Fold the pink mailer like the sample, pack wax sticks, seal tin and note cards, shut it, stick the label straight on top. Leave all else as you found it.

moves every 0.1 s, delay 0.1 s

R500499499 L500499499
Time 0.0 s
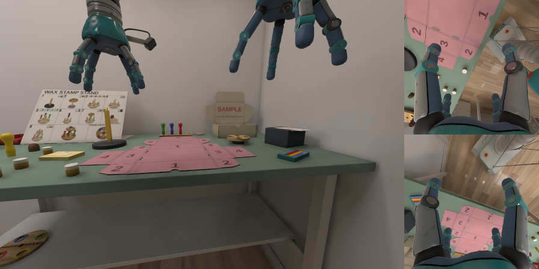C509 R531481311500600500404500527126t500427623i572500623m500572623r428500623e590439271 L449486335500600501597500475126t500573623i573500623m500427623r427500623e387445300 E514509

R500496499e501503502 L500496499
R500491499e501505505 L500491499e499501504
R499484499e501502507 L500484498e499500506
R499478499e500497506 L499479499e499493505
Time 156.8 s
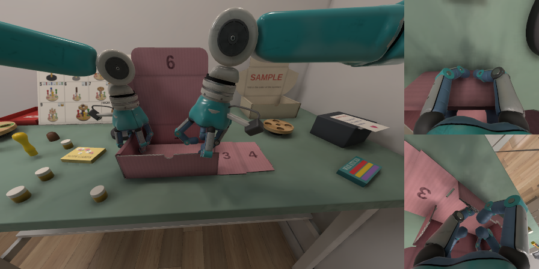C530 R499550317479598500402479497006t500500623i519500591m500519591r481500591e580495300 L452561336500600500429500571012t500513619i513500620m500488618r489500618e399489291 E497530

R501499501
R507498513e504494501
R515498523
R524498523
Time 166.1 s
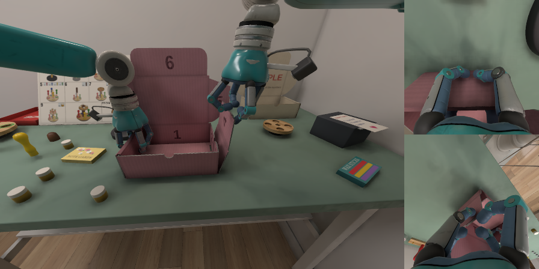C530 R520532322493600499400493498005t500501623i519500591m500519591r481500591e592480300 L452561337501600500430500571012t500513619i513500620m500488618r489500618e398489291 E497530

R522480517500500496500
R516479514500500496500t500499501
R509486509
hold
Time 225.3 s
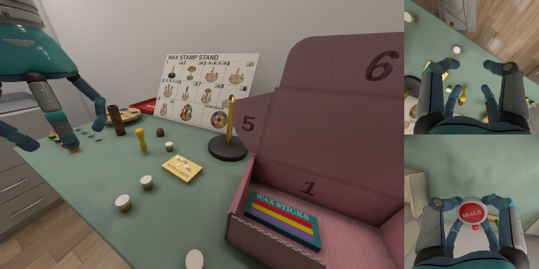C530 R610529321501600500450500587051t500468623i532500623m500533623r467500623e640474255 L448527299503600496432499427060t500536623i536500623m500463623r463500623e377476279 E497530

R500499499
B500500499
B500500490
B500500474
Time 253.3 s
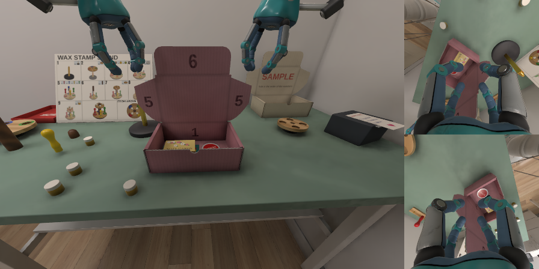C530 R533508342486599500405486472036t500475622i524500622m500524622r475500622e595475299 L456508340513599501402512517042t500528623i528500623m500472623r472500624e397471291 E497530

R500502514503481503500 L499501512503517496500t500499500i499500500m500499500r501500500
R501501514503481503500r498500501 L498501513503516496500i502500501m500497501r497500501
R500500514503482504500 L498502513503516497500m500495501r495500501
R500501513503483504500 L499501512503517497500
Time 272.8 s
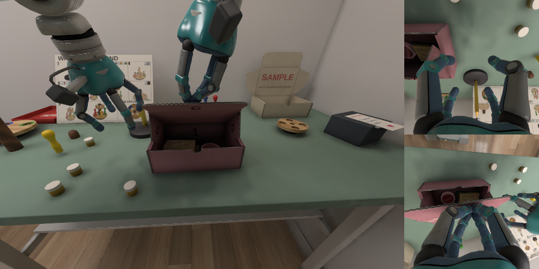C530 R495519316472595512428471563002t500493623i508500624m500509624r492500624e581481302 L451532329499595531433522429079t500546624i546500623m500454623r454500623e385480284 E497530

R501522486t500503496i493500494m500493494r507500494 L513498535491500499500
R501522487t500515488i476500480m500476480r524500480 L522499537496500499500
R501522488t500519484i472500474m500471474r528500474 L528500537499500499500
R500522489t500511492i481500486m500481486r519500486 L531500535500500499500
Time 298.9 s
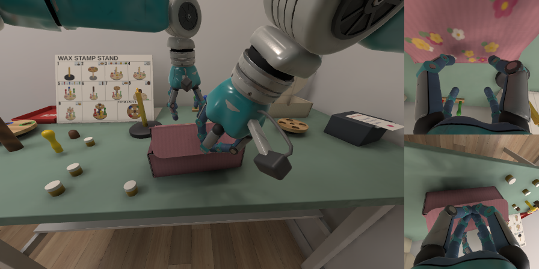C530 R502540306466586539425450543001t500493621i508500623m500507622r492500623e591495297 L487537354499598517441513420079t500547624i546500623m500454623r454500623e433484297 E497530

R491517489514500503500i496500499 L498506508
R494514495510500502500 L499503505
R497510500
R499505502t500503499i496500498e499504502
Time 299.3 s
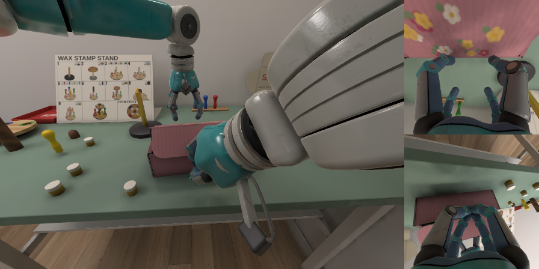C530 R499547301463575555426441532001t500493621i508500624m500507623r492500623e586505295 L486540358498598518440513421079t500547624i546500623m500454623r454500623e436485297 E497530

Re500501503
R500499500
hold
Rm500495498
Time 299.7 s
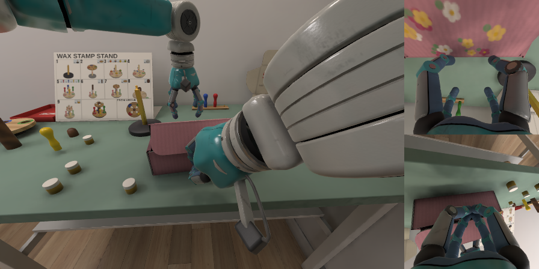C530 R498547302463574557426440531001t500493622i508500624m500507623r492500623e586504295 L487538359498598518440513421079t500547624i546500623m500454623r454500623e436484297 E497530

hold
hold
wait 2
L500501498500499500500
L500504498
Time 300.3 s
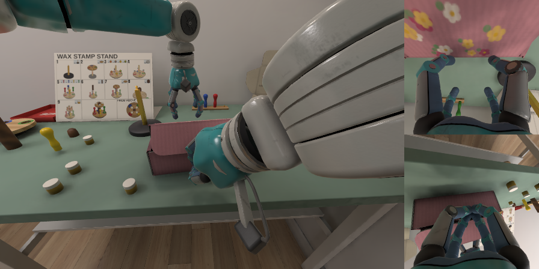C530 R498547302463574557426440531001t500493622i508500624m500507623r492500623e586504295 L487539358498598518440513421079t500547624i546500623m500454623r454500623e436484297 E497530

L500505499
L499504499500499499500
L500502499
hold
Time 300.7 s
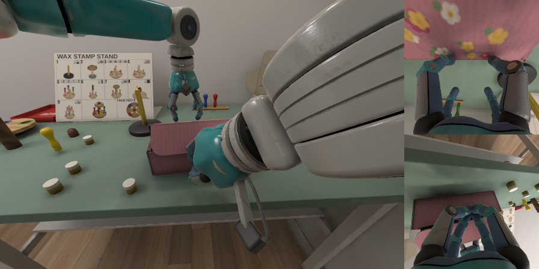C530 R498547302463574557426440531001t500493622i508500624m500507623r492500623e586504295 L486541358499598518442513420079t500546623i546500623m500454623r454500623e436485297 E497530

R500499500
Rr504500498
hold
L500504499
L500506499t500501500
L500507499
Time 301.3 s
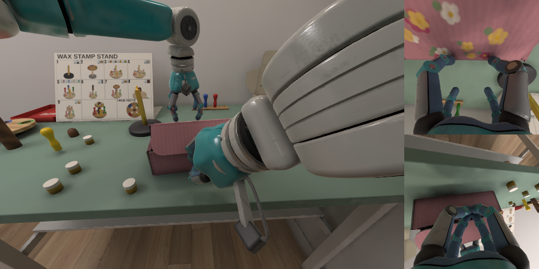C530 R498547302463574557426440531001t500493622i508500624m500507623r492500623e586504296 L486541358498598517442513420078t500546623i546500623m500454623r454500623e436486297 E497530

hold
L501508500
Rm500494498
L501508499t500502501
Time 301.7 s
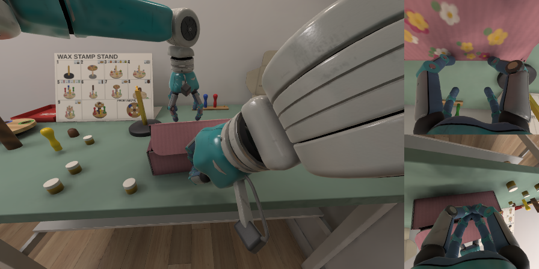C530 R498547302463574557426440531001t500493622i508500624m500507623r492500623e586504296 L486541358498599517441512420078t500545622i546500623m500454623r454500623e437486297 E497530

hold
Rm500495497
R500499500
Lt500503501
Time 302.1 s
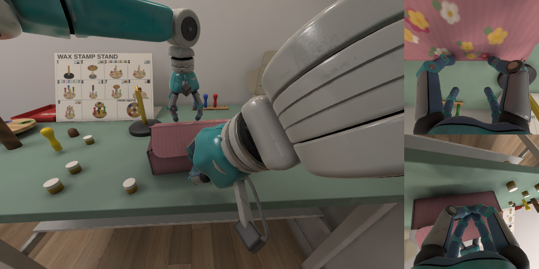C530 R498547302463574557426440531000t500493622i508500624m500507623r492500623e586504296 L486541358498599517441512420078t500546623i546500623m500454623r454500623e437486297 E497530

R500499501 L500508499i501500500
R500500504 L500509499
R500501508
R499501511500499501500
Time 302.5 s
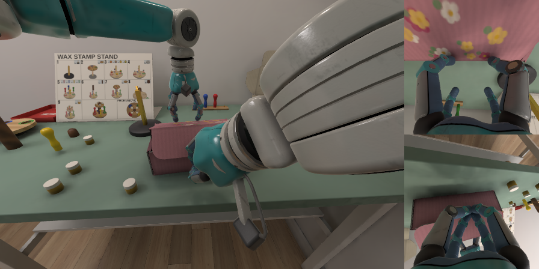C530 R498548303463574557426440531001t500493622i508500624m500507623r492500623e586504296 L486541358498599517441512420078t500546623i546500623m500454623r454500623e437486297 E497530

R498499513 Lt500503502
R498496514 Lt500504502i501500501
R498493514
R497492514
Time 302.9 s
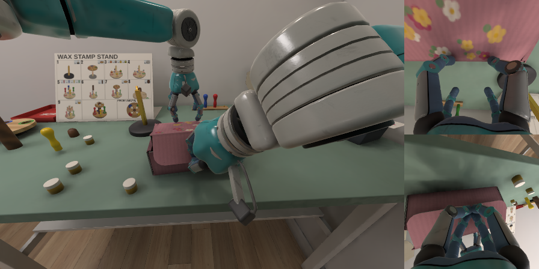C530 R498547309462574556427439530000t500493622i508500624m500507623r492500623e588503296 L486541358498599516441512420078t500545623i546500623m500454623r454500623e437486297 E497530

R497492514
R497492515 L500508500
R498494515e499491503 L500508500i501500500
R498496515e499491503 L500509500t500505500
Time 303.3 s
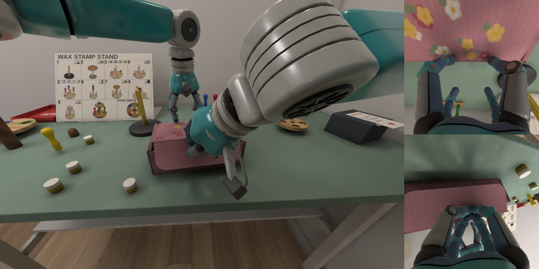C530 R497544315462574556427439530001t500493622i508500624m500507623r494500622e587500297 L486541358498599517441512420078t500545624i546500624m500454623r454500623e437486297 E497530

R498497516 L501509500501500499500
R498499514r501500500 Li501500500
Rm500496498 L502510498t500508500
Li504500500
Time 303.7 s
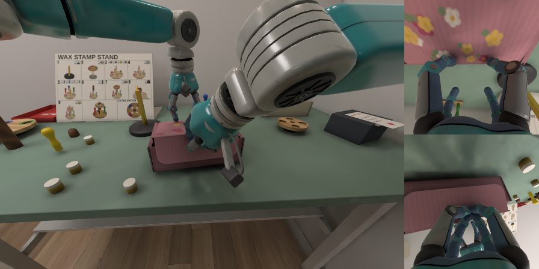C530 R496543317462574556427439530001t500493622i508500624m500507623r494500622e587497298 L486541359498598517441513420076t500543623i543500623m500454623r454500623e437486298 E497530

Lt500509501i505500500
Rt500502499 Lt500510501i506500500
R500502501502500500500t500502498m500497498r500500499 L501509499i507500500
R501503495504500500500r499500500 L501508499t500511501i508500500
R503503488505500501500 L500506500
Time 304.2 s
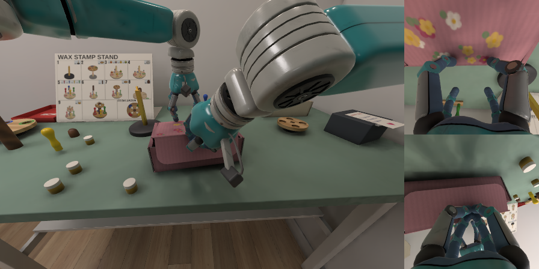C530 R496543317462573557427439530001t500492622i508500624m500507623r494500622e588498298 L486541359498599517441512420077t500544623i544500623m500454623r454500623e437486297 E497530

R504504482506500501500r501500499 L498504501
R504509479508500501500t500502499r502500499 L497502500
R503513480511500502500 L497500500i500500501
R503515481512500503500 L498499501i497500500
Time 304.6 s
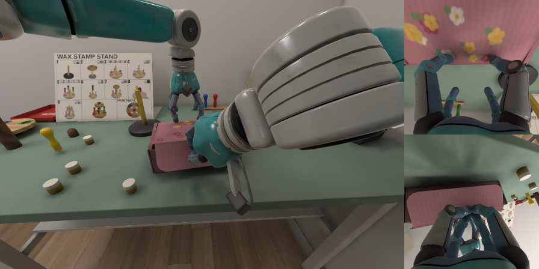C530 R498546311461567563427436524001t500492621i508500624m500508622r492500622e588503295 L487541358498599517441512420081t500548623i550500623m500454623r454500623e437486297 E497530

R503516483512500503500 L498498501t500504500i496500500
R502515489510500502500r503500499e497518491 L498497502t500502500
R500513494508500502500 L498497503t500499500
R500507498m500496498 L499498505500499499500t500498500
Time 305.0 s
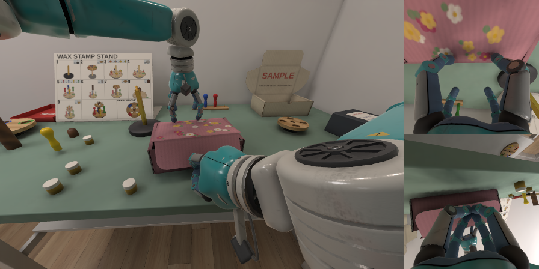C530 R499553304459554574429430512002t500492621i508500624m500508622r492500622e587513291 L486541359498598517442513420085t500552624i547500623m500454623r454500623e437485297 E497530

R500502499501500500500 L499500505t500497500
L500502503501499499500t500496500
L500504500t500496500
Lt500496500
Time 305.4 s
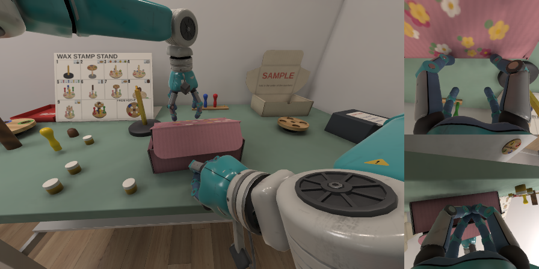C530 R499555304459551576430429509002t500492621i508500624m500508623r492500623e587515290 L486541361499598517443514419083t500550623i547500623m500454623r454500623e438485297 E497530

L500503500500500500500t500496500
L501503500t500496500
Rt500503499r503500499
hold
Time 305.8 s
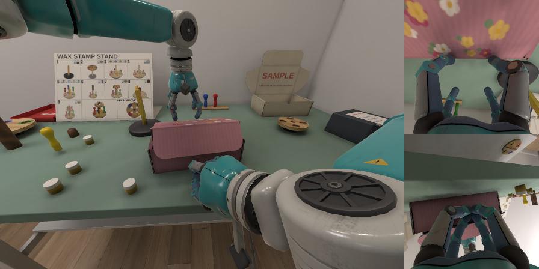C530 R499555304459551576430429509002t500492621i508500624m500508623r492500623e587515290 L485541361499599517443513419079t500547623i547500623m500454623r454500623e439485297 E497530

L501504499
L501506499
L501507499
Lt500499501
L501507500
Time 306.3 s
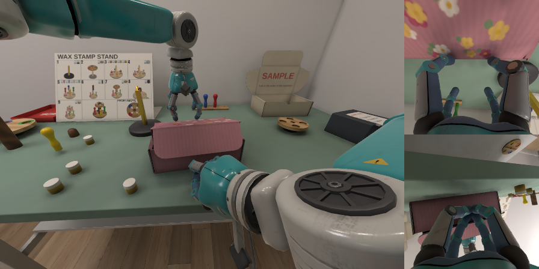C530 R499555304459551576430429509001t500493622i508500624m500508623r492500623e587515290 L485541361498599517443513419078t500545623i547500623m500454623r454500623e440486297 E497530

L501508500t500500501
hold
hold
R499499505r504500499 Li499500501
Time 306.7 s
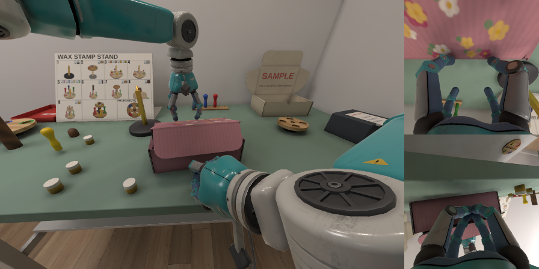C530 R499555304459551576430429509001t500493622i508500624m500508623r492500623e587515290 L485541361498599516442512419078t500545623i547500623m500454623r454500623e440486297 E497530

R498498511 Lt500501501
R498497514r504500498
R498496514
R498494512
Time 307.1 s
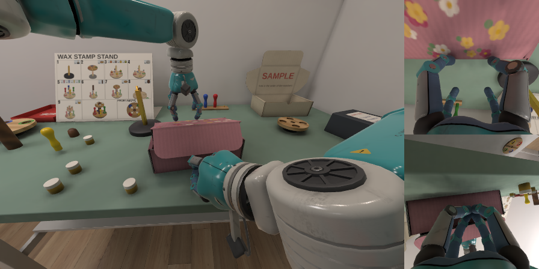C530 R498555308459551576430429509001t500493622i508500624m500508623r492500623e587514291 L485541361498599516442512419078t500545623i546500623m500454623r454500623e440486297 E497530

R499491508 Lt500501502
R499488506e500489506
R499487505
R499486505500499499500 Lt500502501
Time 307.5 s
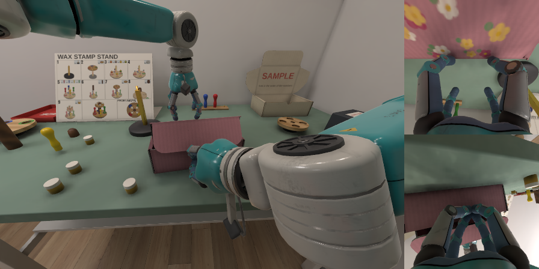C530 R498551311459551576430429509001t500493622i508500624m500508623r493500623e587511293 L485541361498599516442512419078t500545623i546500624m500454623r454500623e440485297 E497530

R499486505499499499500 Lt500503501
R499488504498500500500 L501509499i501500499
R499490504497500500500 Lt500504500
R500494503
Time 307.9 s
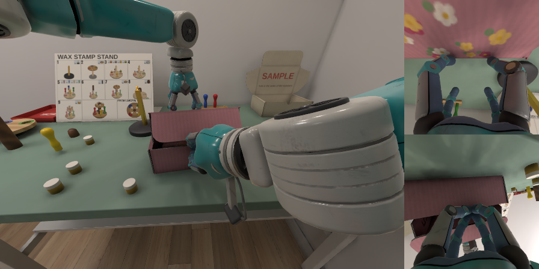C530 R497546313459552575429430509001t500493622i508500624m500508623r493500623e587507294 L485541362498599516442512419077t500544624i546500624m500454623r454500623e440485297 E497530

R500497501 Lt500505500
Lt500506501
hold
Lt500507501
Li501500501
R500500501 Lt500508501
R501500502
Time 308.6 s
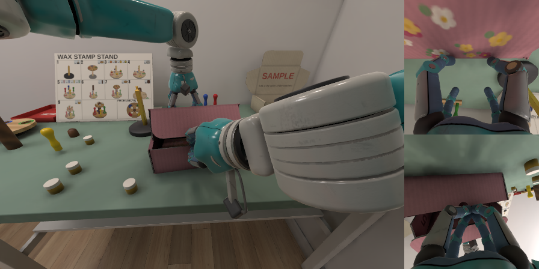C530 R497544313459553574429430511001t500493622i508500624m500508623r493500623e587505295 L485541361498599517442512419077t500544623i546500623m500454623r454500623e440485297 E497530

Lt500508501i502500500
Li502500500
Lt500509501
hold
R499499502498500499500
R499497504494500498500 Lt500510501i502500500
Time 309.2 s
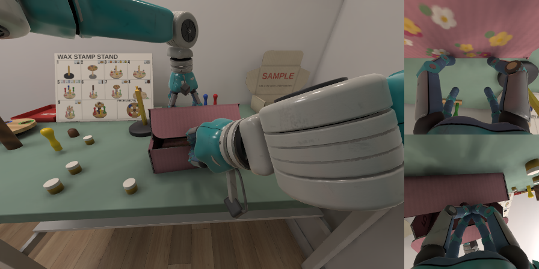C530 R497545314459553574429430511001t500493622i508500624m500508623r493500623e588505295 L485541362498599517442513419077t500545623i546500623m500454623r454500623e440485297 E497530

R498496506490500498500
R498496509487500497500
R498497510486500497500 Li502500500
R498497511485499497500e499481506 Lt500510500
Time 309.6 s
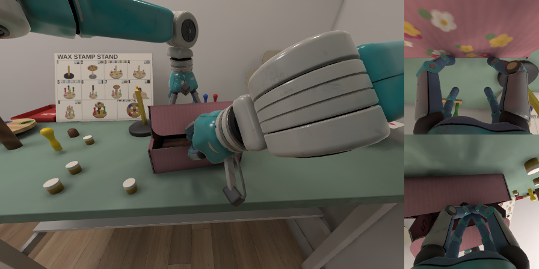C530 R497544316461564566427434520001t500493622i508500624m500508623r493500623e588501297 L485541362498599517442513419077t500545623i546500623m500454623r454500623e440485297 E497530

R498498510486499497500e499481506
R498498508489500498500
R498499505492500499500
Lt500510501
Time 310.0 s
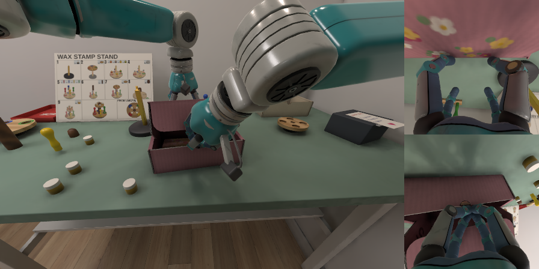C530 R496544320463577552425442532001t500493622i508500624m500508623r493500623e587494299 L485541362498599517442513419078t500545623i546500623m500454623r454500623e440485297 E497530

hold
Li503500500
hold
L500494500
L500485500
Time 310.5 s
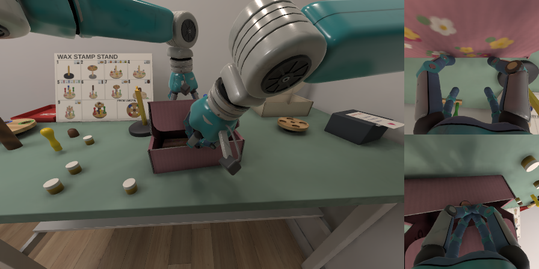C530 R496544320463579549425443534001t500493622i508500624m500508623r493500623e587493299 L485541362498599517442513419078t500545623i546500623m500454623r454500623e440485297 E497530

R500498500 L500483501i499500500
L500490500t500496500
Lt500493499
Lt500493499
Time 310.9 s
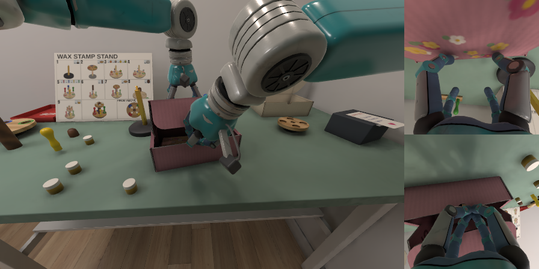C530 R496544320463579550425443534001t500493622i508500624m500508623r493500623e587493299 L485537362499598517443514419086t500554624i548500623m500454623r454500623e439483297 E497530

hold
Lt500498500
L502496494
L503492484500500501500
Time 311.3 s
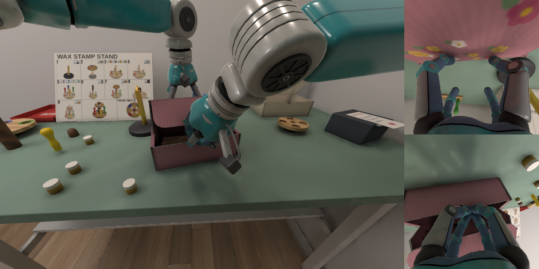C530 R496544320463579549425443534001t500493622i508500624m500508622r493500623e587493299 L485537362499598517443514419079t500547623i547500623m500454623r454500623e439483297 E497530

L504487477
Rm500495498 L505482473
L504485477i505500500
L503494486i506500500
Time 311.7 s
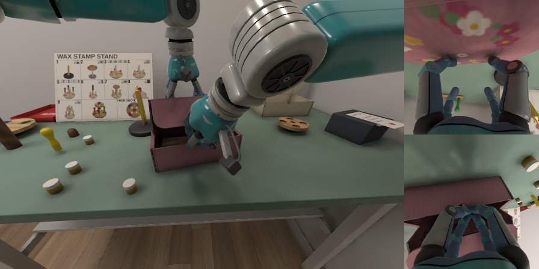C530 R496544320463579549425443534001t500493622i508500624m500507623r493500623e587493299 L487531354499598518443514419078t500546623i542500623m500454623r454500623e432482298 E497530

L502500492i508500500
Rm500496498 Li509500501
Lt500501500i510500501
Li511500501
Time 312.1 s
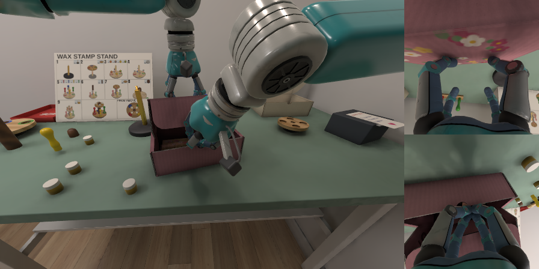C530 R496544320463579549425443535001t500493622i508500624m500507623r493500623e587494299 L488530350499598518443514419078t500546623i542500623m500454623r454500623e430482298 E497530

Li511500500
Li512500500
Li513500500
L501502498i513500500
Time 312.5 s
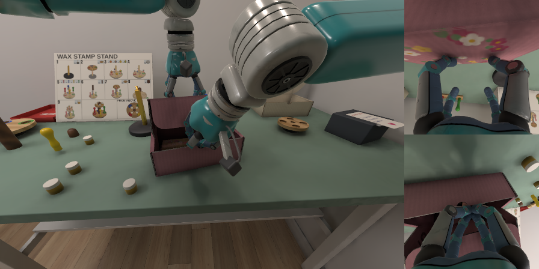C530 R496544320463579549425443535001t500493622i508500624m500507623r493500623e587494299 L487530350499598517443514419079t500546623i543500623m500454623r454500623e430482298 E497530

Rr503500499 Li513500500
Li514500500
hold
Rr503500498 Li515500499
hold
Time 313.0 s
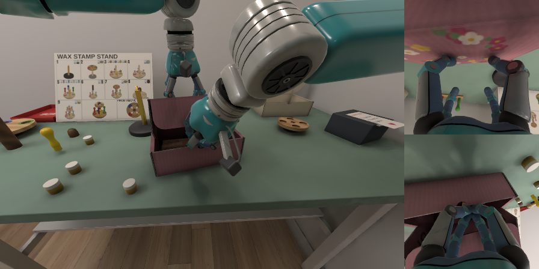C530 R496544320463579549425443535001t500493622i508500624m500507623r493500623e587494299 L487530350499598517443514419079t500547623i544500623m500454623r454500623e430482298 E497530

hold
hold
hold
R501497500497498498500 Li511500500
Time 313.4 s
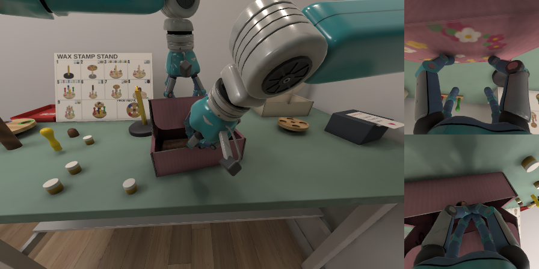C530 R496544320463579549425443535001t500493622i508500624m500507623r493500623e587494299 L487530350499598517443514419079t500547623i547500623m500454623r454500623e430482298 E497530

R502496500494497498500
R503494501491496498500
R504494500490495497500
R504494500490495497500 Li509500500
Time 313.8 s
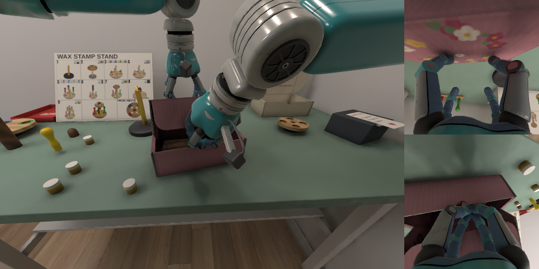C530 R497544320463582543423447536001t500493622i508500624m500507623r493500623e588491299 L487530350499598517443514419079t500547623i549500623m500454623r454500623e430482298 E497530

R503495500492496498500 Li508500500
R502496500496497499500 Li507500500
Li506500500
L501502498
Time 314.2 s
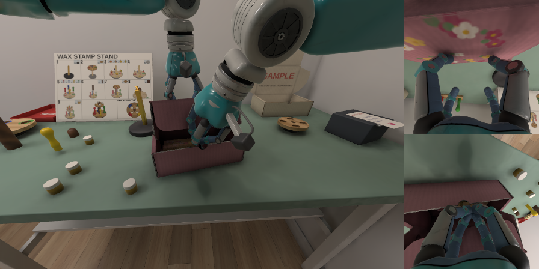C530 R498543319464588530419454538001t500493622i508500624m500507623r493500623e589487300 L487530350499598517443513419079t500547623i550500623m500454623r454500623e430482298 E497530

Li505500500
Li504500500
R500498500500500500500
L501502499500500501500i503500500
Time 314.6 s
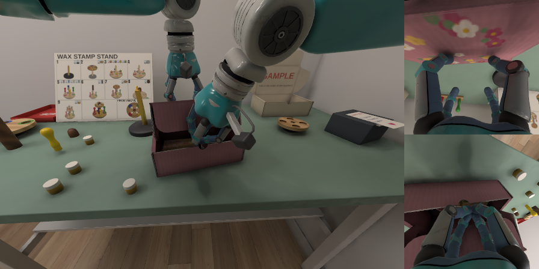C530 R498542319464588529419455537001t500493622i508500624m500507623r493500623e589487300 L487530350499598517443513419079t500547623i549500623m500454623r454500623e429483298 E497530

L501502497500498501500
R500498500499500500500 L501503495500495501500i503500500
R501498500 L501504494500494501500i503500500
R501498499499500499500 L502504495500496501500
